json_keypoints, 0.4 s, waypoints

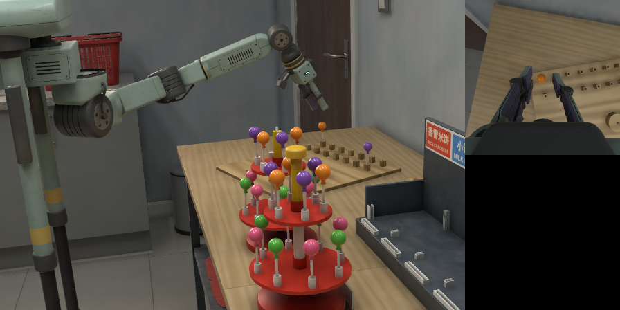R 914 276 152, 49 8 -87, 17 -99 1, 37. Base. Camera 358 -1520 544, 14 95 -28, 98 -17 -6
{"arm": {"points": [854.8, 266.6, 255.6, 909.0, 304.0, 151.3, 918.7, 247.6, 151.8]}, "base": [0.0, 0.0, 0.000]}

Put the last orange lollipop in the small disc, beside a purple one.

{"arm": {"points": [859.6, 267.1, 188.0, 913.7, 306.0, 84.2, 924.0, 249.7, 84.2]}, "base": [0.1, -0.1, 0.000]}
